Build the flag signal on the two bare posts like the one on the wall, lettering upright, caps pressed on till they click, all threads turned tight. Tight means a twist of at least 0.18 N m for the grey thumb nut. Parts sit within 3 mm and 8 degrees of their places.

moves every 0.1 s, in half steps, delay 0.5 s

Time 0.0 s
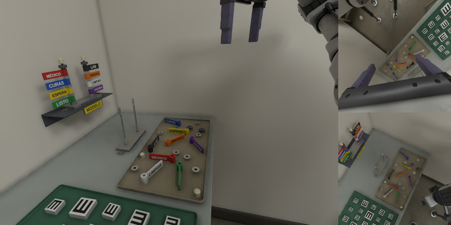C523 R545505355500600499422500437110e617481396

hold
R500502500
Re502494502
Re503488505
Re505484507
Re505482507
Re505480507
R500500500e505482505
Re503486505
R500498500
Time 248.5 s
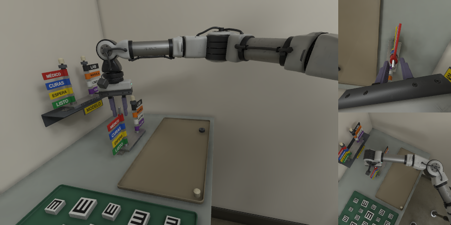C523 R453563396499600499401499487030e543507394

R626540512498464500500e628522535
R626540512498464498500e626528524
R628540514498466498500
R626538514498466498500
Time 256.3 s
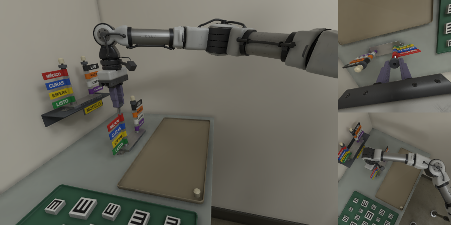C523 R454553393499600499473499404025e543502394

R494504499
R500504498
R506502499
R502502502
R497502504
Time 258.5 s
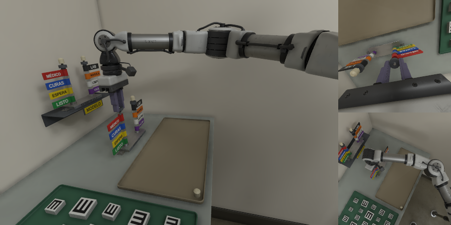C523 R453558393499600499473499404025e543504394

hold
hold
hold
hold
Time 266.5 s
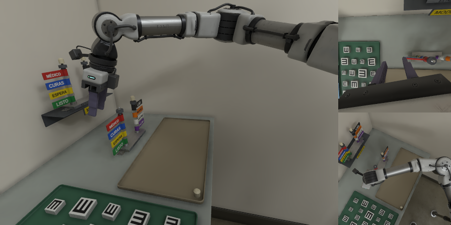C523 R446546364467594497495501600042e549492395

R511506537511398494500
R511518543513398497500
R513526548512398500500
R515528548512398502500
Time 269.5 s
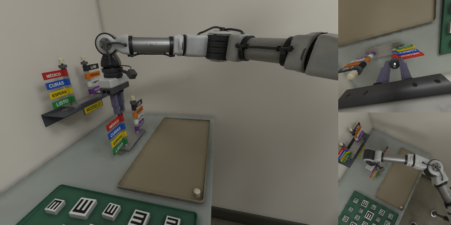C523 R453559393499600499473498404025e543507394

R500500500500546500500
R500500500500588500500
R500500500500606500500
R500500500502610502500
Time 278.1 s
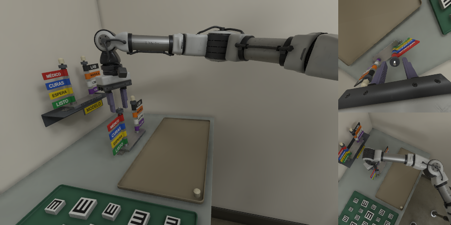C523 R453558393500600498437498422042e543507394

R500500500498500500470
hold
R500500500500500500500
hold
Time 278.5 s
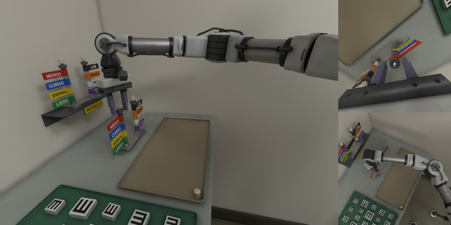C523 R453559393499600499437499422037e543508394

hold
R502500500500550502500
R500500500502598502500
R500500500502618502500
R500500500502620502500
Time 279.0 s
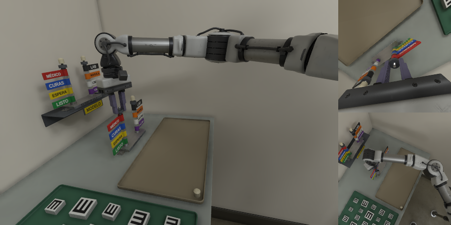C523 R453559393499600499437499422025e543508394

R500500502502620502500
R500500502502618502500
R500500502504618503500
R500500502504620503500
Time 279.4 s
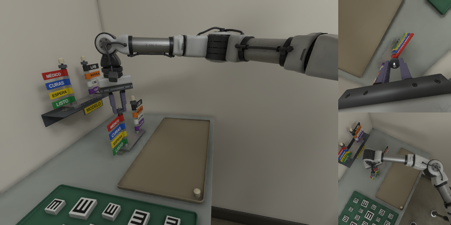C523 R453559393499600499409499458025e543507394

R500500502504620503500
R500500502504618503500
R500500502504618501500
R502500502506620501500e496502499
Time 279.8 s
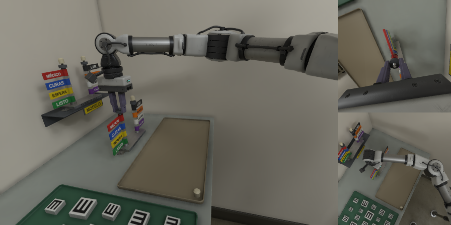C523 R453559393499600499410500544025e543507394

R502500502506620501500
R502500502504620501500
R502500502504620501500
R502500502504618499500
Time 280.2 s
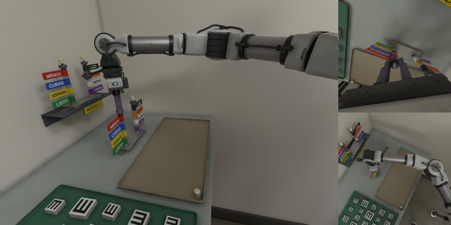C523 R453560393500600500478500597025e543505394

R502500502504618499500
R502500502504620499500
R502500502504620499500
R502500502504620499500
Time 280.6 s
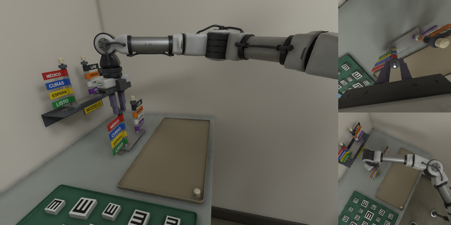C523 R453560393500600500562500579025e543506394

R502500502502620498500
R502500502502618500500
R502500502502618500500
R502500500502612500500
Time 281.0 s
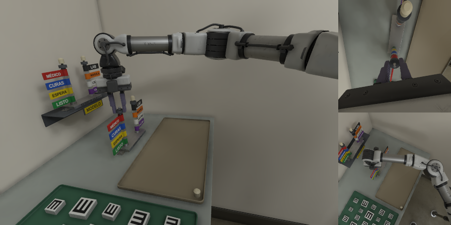C523 R453560393501600499600499502025e542505394

R502500500502570500500
R502500500502526498500
hold
hold
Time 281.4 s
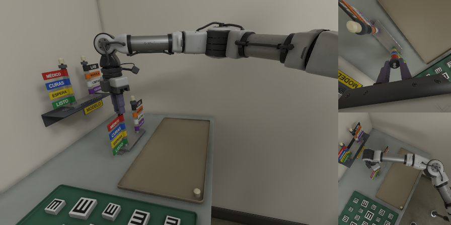C523 R453560393501600498565498424025e542504394

R502500500502500500513
hold
hold
hold
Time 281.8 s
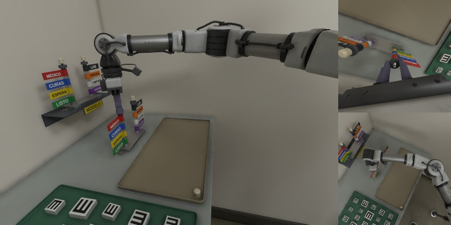C523 R453560393500600498527498404025e543503394

hold
hold
R500500500500490500500
R500500500500452498500
R500500500498410498500
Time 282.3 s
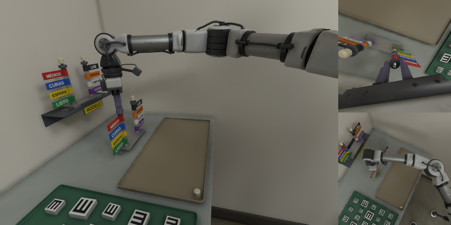C523 R454560393500600498527498404035e543503394

R500500500498390498500
R500500502498388500500
R500500500498388500500
R500500500500388498500
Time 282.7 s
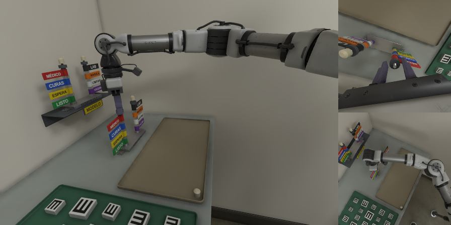C523 R454560393500600499529499404038e543503394

R500500500500386498500
R500500500500386500500
R500500502498386500500
R500500502498386498500
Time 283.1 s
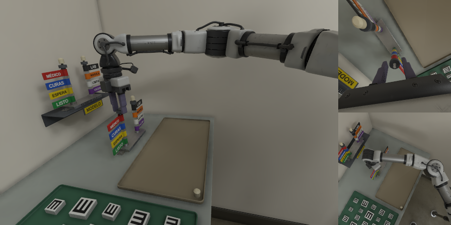C523 R454560393501600499586498449038e542503393

R500500500498388498500
R500500498500388500500e505510505
R500500500500386500500
R500500500498386498500
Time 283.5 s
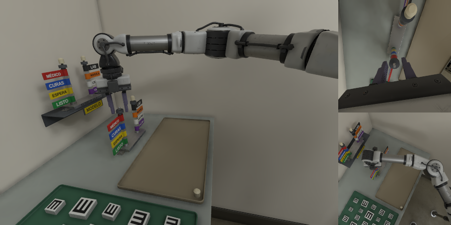C523 R454560393501600501595498531038e542504393

R498500500498388498500
R498500500498388498500
R500500500498386500500
R500500500498386500500
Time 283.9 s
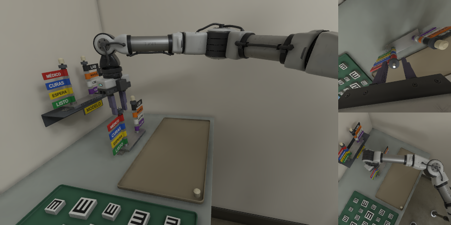C523 R454560393500600502540498592038e543505394

R500500500500386498500
R500500500500388498500
R500500500498388498500
R500502500498386498500
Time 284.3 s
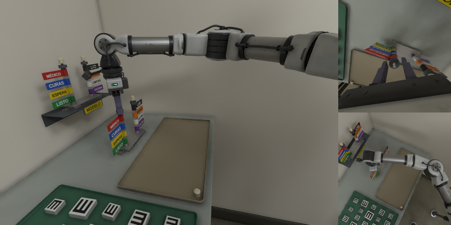C523 R453560393499600501458499591038e543506394

R500500500498386500500
R500500498498386500500
R500500500498388498500
R500500500500396498462
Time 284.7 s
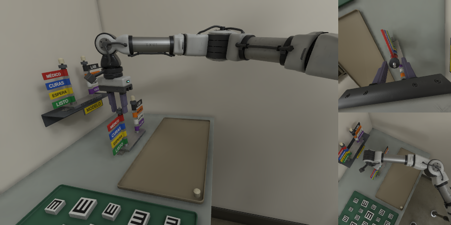C523 R453560393499600500402499519038e543507395

R500500500500434500500
R500500500500474500500
hold
hold
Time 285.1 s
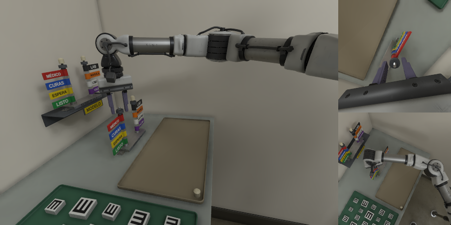C523 R453560393499600499415498447038e543507395

hold
R500500500500508500500
R500500500500548500500
R500500500502590500500e504504501
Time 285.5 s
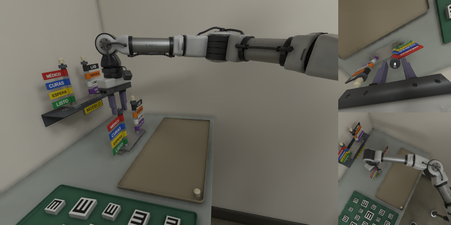C523 R453560393499600499452498413036e543507394

R500500500502610502500
R500500502502614502500
R500500502502614502500
R500500502502614502500
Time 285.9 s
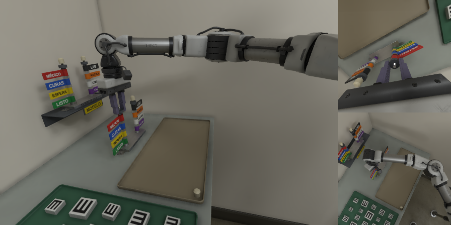C523 R453560393499600498450498413025e543507394

R500500502504612503500
R500500502504612503500
R500500502504614503500
R500500502504614503500
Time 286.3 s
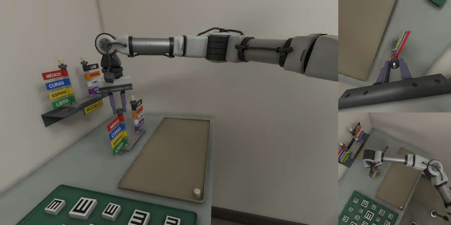C523 R453560393499600499404499471025e543508394

R500500502504614503500
R502500502504614503500
R502500502504614501500
R502500502504614501500e498500500
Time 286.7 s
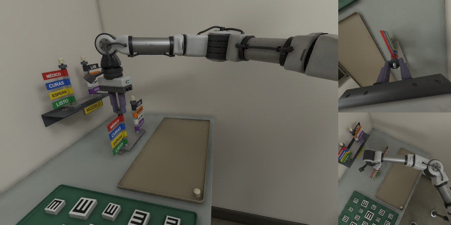C523 R453560393499600500420499560025e543506394

R502500502506614501500
R502500502506614501500
R502500502504614499500
R502500502504614499500
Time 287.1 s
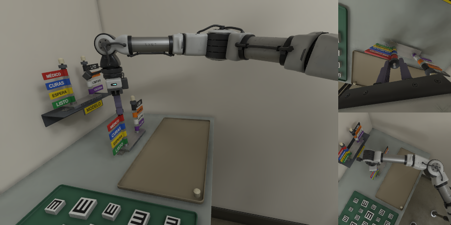C523 R453560393500600500482500598025e543506394

R502500502504612499500
R502500502504612499500
R502500502504614499500
R502500502502614498500
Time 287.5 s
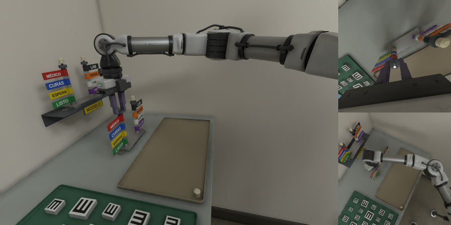C523 R453560393500600500562500578025e543505394

R502500500502614500500
R502500500502614500500
R502500500502614500500
R502500500502606500500
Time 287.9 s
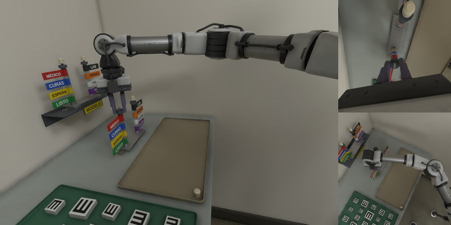C523 R453560393501600499600499506025e542505394

R502500502502566500500
R502500500502524500500
hold
hold
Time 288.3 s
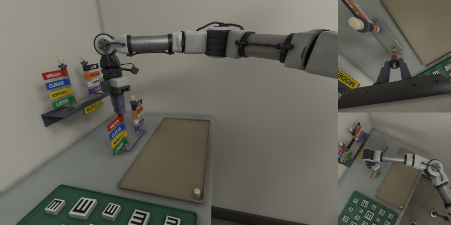C523 R453560393501600498570498429025e542503393

R500500500500500500500
hold
hold
hold
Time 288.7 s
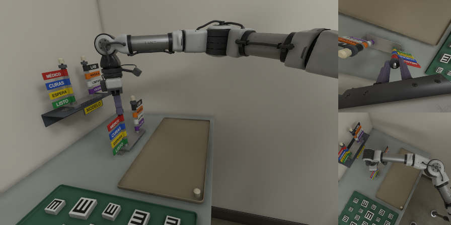C523 R453560393500600498527498404025e543503394

R500500500500500500513
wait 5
R500500500500496500500
R502500500502460498500
R502498500500416498500
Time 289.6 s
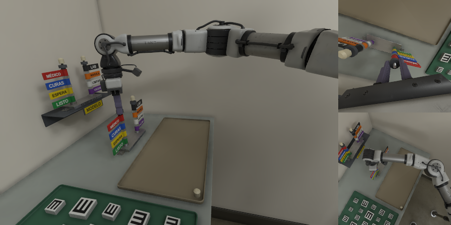C523 R453560393500600498526498403025e543503393

R500498500500394498500
R500500502498388500500
R500500500498386500500
R502500500500388498500
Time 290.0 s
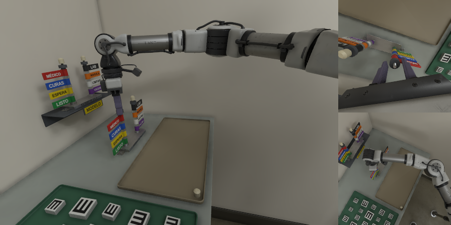C523 R453560393500600498527498404038e543503393

R500502500500388498500
R500502500498386498500
R500500502498386500500
R500500502498386500500
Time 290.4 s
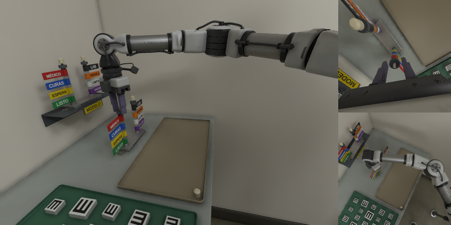C523 R454560393501600499583498445038e542503393

R500500500500388498500
R498500498500388498500
R498500500498386500500
R500500500498386500500
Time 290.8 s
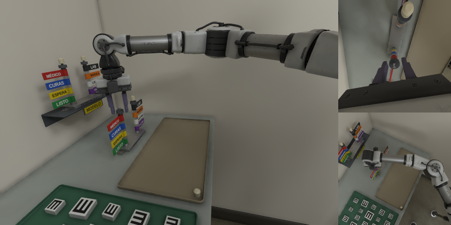C523 R454560393502600501597498526038e542504393

R500500500500386500500
R500500500500388498500
R500500500498388498500e498514502
R500500500498386498500
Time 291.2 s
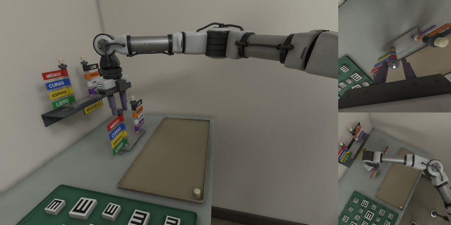C523 R454560393501600502545498589038e542504394

R500500500498386498500
R500500500498388498500
R500500500498388500500
R500500500498386500500
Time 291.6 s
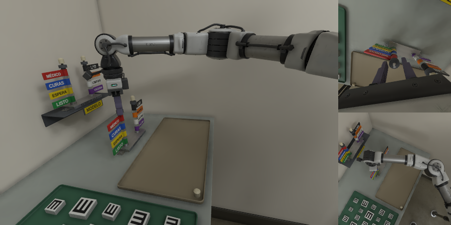C523 R453560393499600502453498588038e543506394

R500500500500386498500
R500500500500386498500
R500500500498386498500
R500500500498390500462
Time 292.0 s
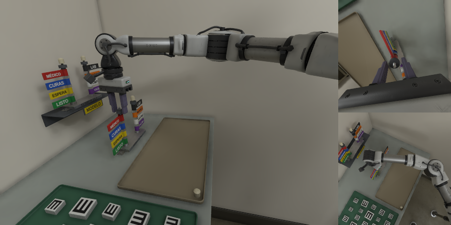C523 R453560393499600500406499534038e543507395

R500500498498426500500
R500500498500470500500
hold
hold
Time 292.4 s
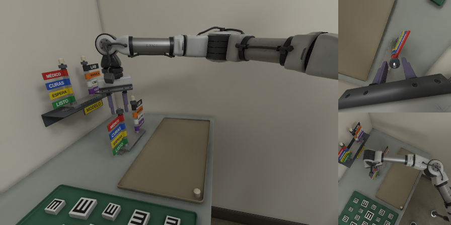C523 R453560393499600499412499452038e543507395

hold
R500500502500502500500
R500500502500538500500
R500500502502584500500
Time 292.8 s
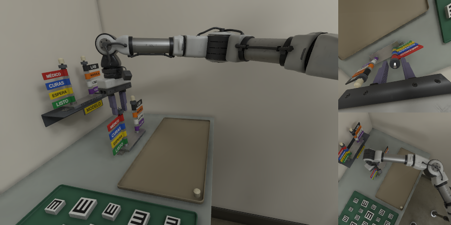C523 R453560393499600498450498413028e543507394

R500500502502608500500
R500500502502612502500
R500500502502612502500
R500500502502614500500
R500500502504614501500e498504500
